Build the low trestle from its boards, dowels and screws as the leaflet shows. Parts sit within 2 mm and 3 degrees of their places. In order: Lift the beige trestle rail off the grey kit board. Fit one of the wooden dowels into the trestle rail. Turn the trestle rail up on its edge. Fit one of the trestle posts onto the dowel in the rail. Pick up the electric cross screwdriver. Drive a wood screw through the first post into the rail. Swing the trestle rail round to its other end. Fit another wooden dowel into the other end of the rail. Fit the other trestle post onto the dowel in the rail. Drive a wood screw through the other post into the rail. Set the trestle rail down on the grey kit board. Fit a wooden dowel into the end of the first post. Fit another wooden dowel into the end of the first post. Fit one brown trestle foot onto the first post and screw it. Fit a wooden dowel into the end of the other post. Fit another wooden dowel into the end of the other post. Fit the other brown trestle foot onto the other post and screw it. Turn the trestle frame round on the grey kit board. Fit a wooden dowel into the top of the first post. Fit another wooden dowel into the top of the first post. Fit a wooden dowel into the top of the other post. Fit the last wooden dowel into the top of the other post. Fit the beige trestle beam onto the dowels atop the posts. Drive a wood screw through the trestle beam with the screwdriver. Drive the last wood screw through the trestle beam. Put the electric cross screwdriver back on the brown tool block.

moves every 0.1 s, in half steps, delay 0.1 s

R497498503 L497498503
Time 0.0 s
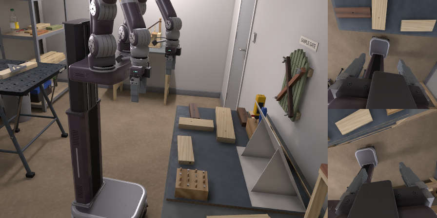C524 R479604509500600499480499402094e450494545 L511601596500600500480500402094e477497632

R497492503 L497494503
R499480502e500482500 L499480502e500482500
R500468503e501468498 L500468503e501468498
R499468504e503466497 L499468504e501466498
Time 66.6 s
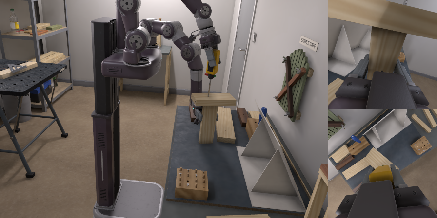C524 R561578554534592480449500414046e484487569 L562644554517498402402500483070e538580621

hold
hold
hold
R497524495
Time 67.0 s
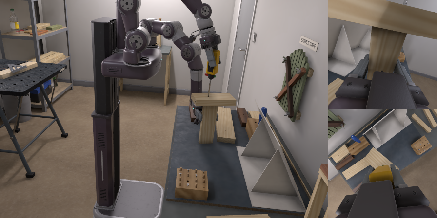C524 R561578554534592480449500414046e484487569 L562644554517498402402500483070e538580621

hold
hold
R498524496
hold
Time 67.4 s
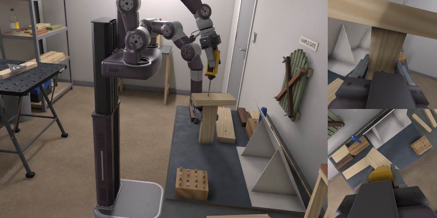C524 R561579554534592480449500414046e484487569 L562644554517498402402500483070e538580621

R497524497
hold
hold
R498524496
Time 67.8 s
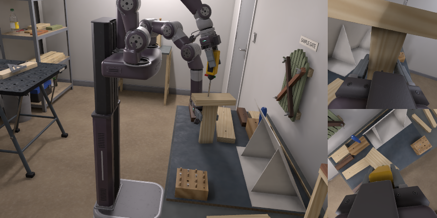C524 R561579554534592480449500414046e484487569 L562644554517498402402500483070e538580621

hold
R497526495
hold
hold
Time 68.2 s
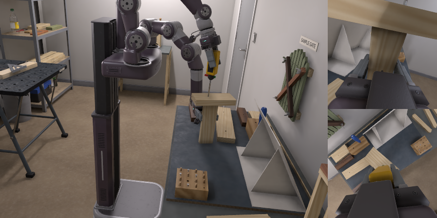C524 R561579554534592480450500414046e485487569 L562644554517498401401500483070e539580621

hold
hold
hold
hold
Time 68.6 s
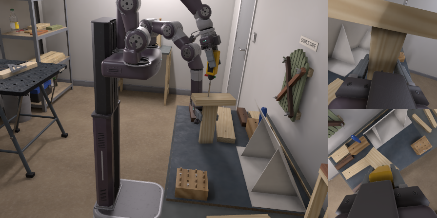C524 R561579554534592480449500414046e485487569 L562644554517498401401500483070e539580621

hold
R497526495
R497528495
hold
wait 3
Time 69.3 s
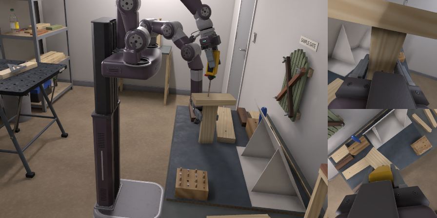C524 R561579554534592480449500414046e485487569 L562644554517498401401500483070e539580621

hold
hold
hold
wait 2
R498502496
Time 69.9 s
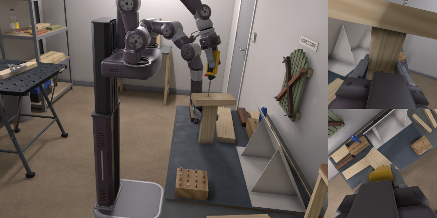C524 R561579554534592480449500414046e485487569 L562644554517498401401500483070e539580621

R497474492
R493442478499508502500
R483424461499514502500
R473436434500524500500
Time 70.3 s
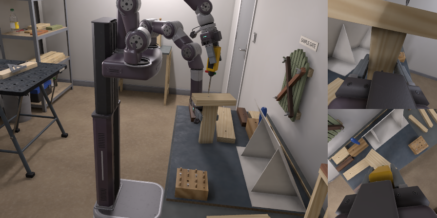C524 R560572550532592479445500417046e482486569 L562644554518498402402499482070e538579621

R467456410498532499500 L500496500
R469476408498532499500 L500482500
R471486424499526502500 L500466506499498504500
R479492457497516500500 L501452533497492519500
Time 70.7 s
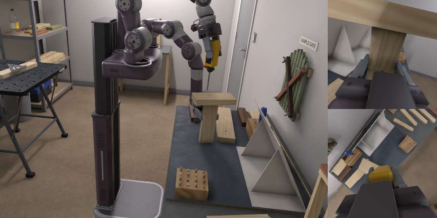C524 R554565533528592473429501429046e477484568 L562642554518499402402499482070e538578621

R488494487 L497450564494486534500
L496458587490480547500
R496494507500500500500 L495472597486476555500
L498482599482474556500
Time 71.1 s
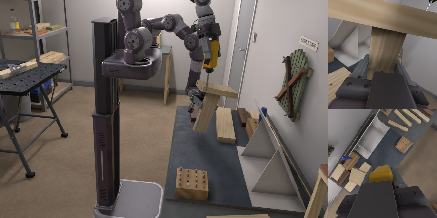C524 R552564529526592471426500433046e477484568 L562634568530501405409471471070e541567624

L496486598481476555500
L496486598479476554500
L495488600476474554500
L495490600472472553500
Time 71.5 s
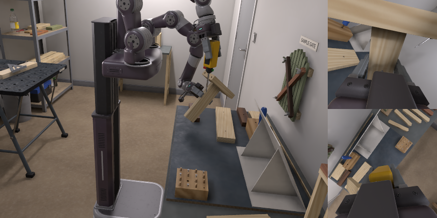C524 R553564529526592471426500433046e478484567 L561631588547505412436433463070e545563634

L496490598469472550500
L496492598468472549500
L496492598466472547500
L495494600463472545500
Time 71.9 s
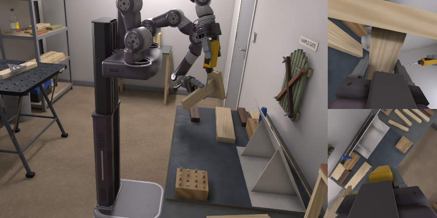C524 R553564529526592471426500433046e477484568 L560630609562507422474408471070e548563648

L495494600460472542500
L493494598459472541500
L495494597457472540500
L495494597455470535500
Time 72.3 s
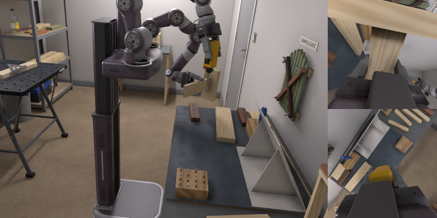C524 R553564529526592471426500433046e477484567 L559629629574508433509400498070e548565670

L495494597454470534500
L495494597451470531500
L495494597451470529500
L495494597451470526500
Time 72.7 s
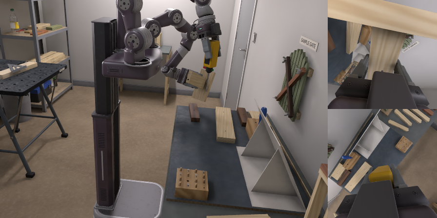C524 R553564529526592471426500433046e478484567 L558629650585508448530412536070e541567696

L495496597448472523500
L492496597446472522500
L492494597446470519500
L493494595447470515500
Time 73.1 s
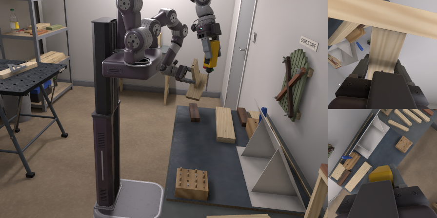C524 R553564529526592471426500433046e478484567 L557628670593507463533440573070e526567717

L495496594447470512500
R497498497 L493496593445472511500
L493494590447472509500
L494496580454476504500
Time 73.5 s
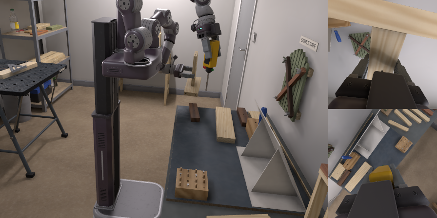C524 R553564529526592471426500433046e478484567 L556628690598505481520478595070e513566728

L494496564462480501500
L495496536479488500500
L498496511494494500500
hold
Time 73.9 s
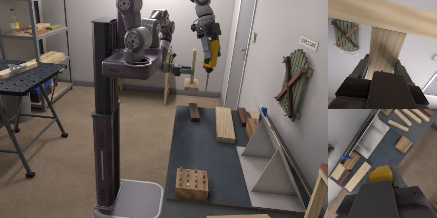C524 R552564529526592471426500433046e478484567 L555628702600503492508501600070e506564733

hold
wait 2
R497498497
R497500495
hold
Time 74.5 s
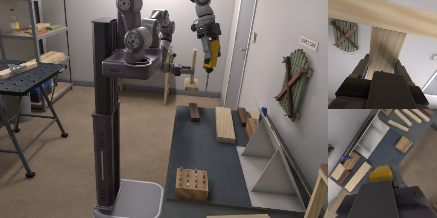C524 R553564529526592471426500433046e478484567 L555628702600503492508500600070e506564733

hold
hold
B500500499
B498499493
B495498482
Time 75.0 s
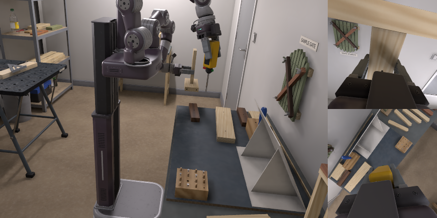C524 R552565529526592471426500433046e478484567 L555628701600503492508500600070e506564733

B492497469
B490496458
B487495449
B485494440
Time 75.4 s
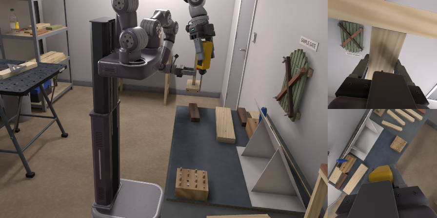C524 R542565521524592469421500439046e471484565 L558628693599503484516500599070e512564728

B483493432
B481493426
B480493422
L494496500498500499500 B479492420
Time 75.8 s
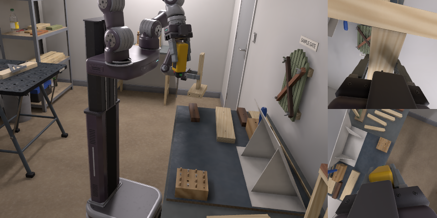C524 R515565505517592465410500455046e453484562 L564628671594504465535500594070e525564714

B479492419
B480493420
B481493424
B482493428
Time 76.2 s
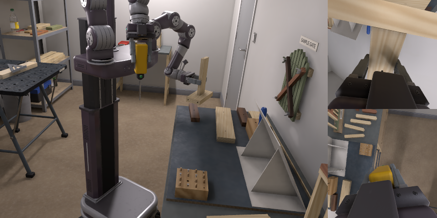C524 R477565493509592462403500478046e431484564 L564628643583503444556501583070e537565694

B483494434
B485495442
B488495452
R499496502 B491496463
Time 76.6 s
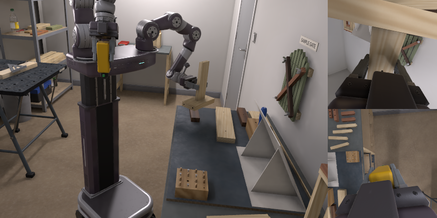C524 R445565491501592461400500497046e414484569 L559628621570503429571501571070e543565676

B493497473
B496498485
B499500493
B501503491
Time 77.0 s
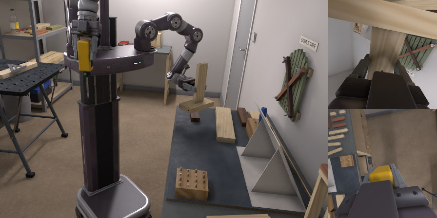C524 R431565492498592461400500506046e407484572 L556628612564503423577501564070e544565668

B503506480
B505510467
B506513456
B507515447
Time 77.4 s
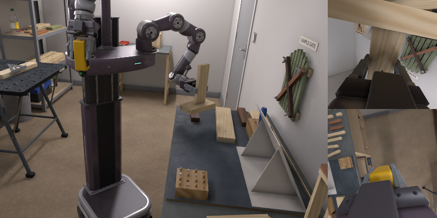C524 R426565493496592461401500511046e406484574 L558628605560503420580501560070e549565662

B509517438
B510520431
B511522425
B512522422
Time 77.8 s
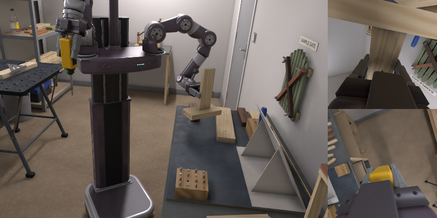C524 R412565497489592463404500528046e407484581 L561628585545503411589501545070e563565642

B512523420
B512523419
B511522421
B511521425
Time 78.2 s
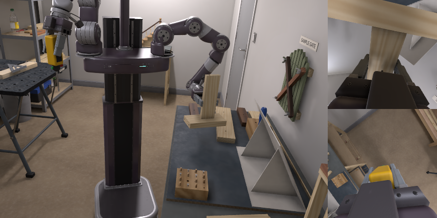C524 R395565506480592466413500550046e409484589 L561628557523503403597501523070e575565613

B510520431
B509518437
B508516446
B506513455
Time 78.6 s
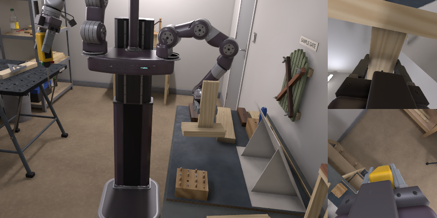C524 R382565518474592471425500567046e412484596 L554628533502503400600501502070e580565585

B504510466
B503506478
B502503490
hold
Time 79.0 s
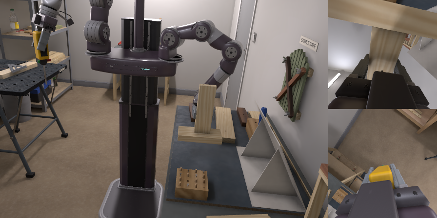C524 R376565525471592474433500574046e415484599 L549628522492503400600501492070e580565570

hold
hold
hold
hold
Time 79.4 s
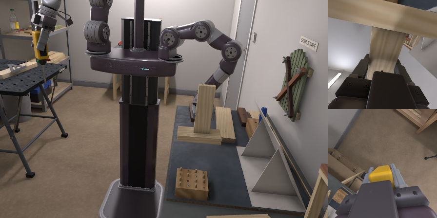C524 R376565525471592474433500575046e415484599 L549628522491503400600501491070e580565570

hold
hold
L497520503
L497544503
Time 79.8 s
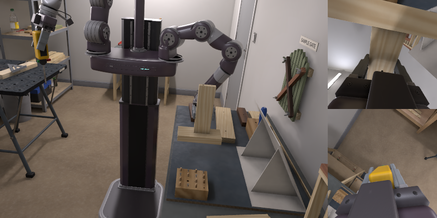C524 R376565525471592474433500574046e415484599 L549628522491503400600501491070e580565570

L499560504
L499564504501500498500
L498562506
L498552506
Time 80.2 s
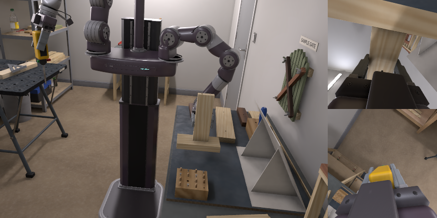C524 R376565525471592474433500574046e415484599 L549640522491503400600500491070e579576571

L497528503
L497508503
hold
L499496502
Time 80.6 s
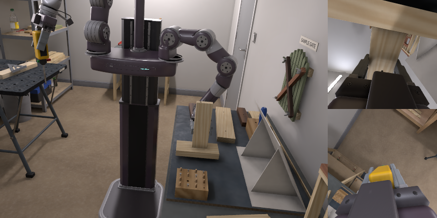C524 R376565525471592474433500574046e415484599 L549647522491503400600500491070e577583572

hold
L499504502
L499512502
L499516502
L499514502
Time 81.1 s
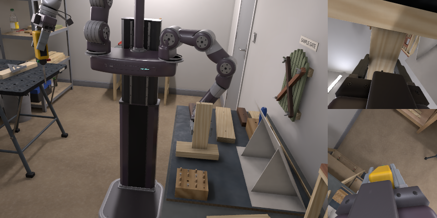C524 R376565525471592474433500574046e415484599 L549649522491503400600500491070e577584572

L499516502
L497514503
L497508503
hold
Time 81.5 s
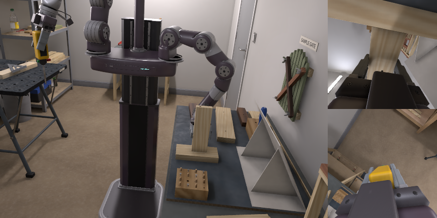C524 R376565525471592474433500574046e415484599 L549652522491503400600500491070e576588572

hold
hold
L497500503
L497498503500500500524
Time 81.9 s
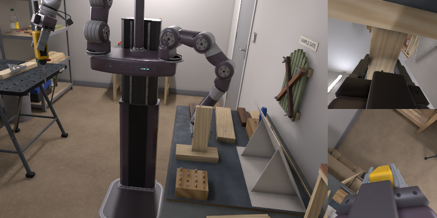C524 R376565525471592474433500574046e415484599 L549652522491503400600500491070e576588572

hold
hold
hold
hold
hold
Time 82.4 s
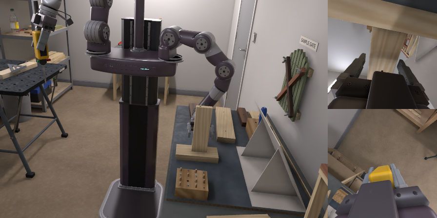C524 R376565525471592474433500574046e415484599 L549652522491503400600500491094e576588573

hold
hold
L497498500
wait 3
L500498530
L506492556498500499500
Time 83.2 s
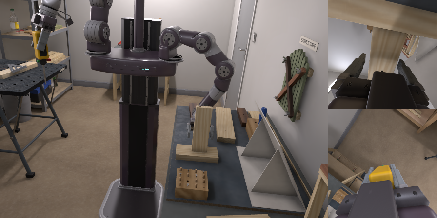C524 R376565525471592474433500574046e415484599 L548652522491503400600500491094e576588572

L528470559495498490500
L550446546490498481494
L570422527485498471500
L583406509483498461492
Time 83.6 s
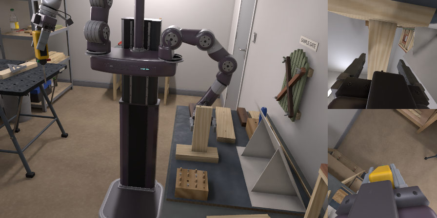C524 R376564525471592474433500574046e415484599 L554647533493500400600493493089e581583589

L585396492486502453500
L579398479488506447490
L563410459496510441500
L543430439506512439491
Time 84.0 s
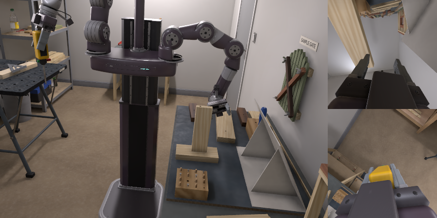C524 R376565525471592474433500574046e415484599 L571627533490494401592462493071e586564590

L520456419516514439500
L504482405523516440490
L491502396527516442500
L479516394532516443490
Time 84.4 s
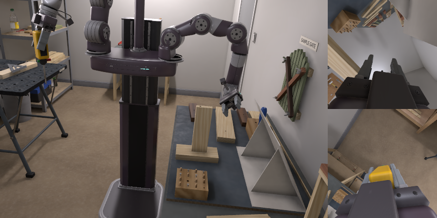C524 R376564525471592474433500574046e415484599 L577617517480511403566428479052e583544575

L469526393533514444500
L464532393536512444490
L454534398538512445500
L444536406539512447491
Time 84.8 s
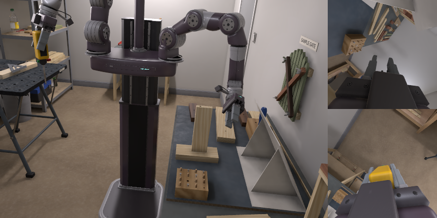C524 R376565525471592474433500574046e415484599 L572623494481542411530416454032e570533555

L434538415541512448500
L424538425544512450497
L411536440547512453500
L399536457551510457500
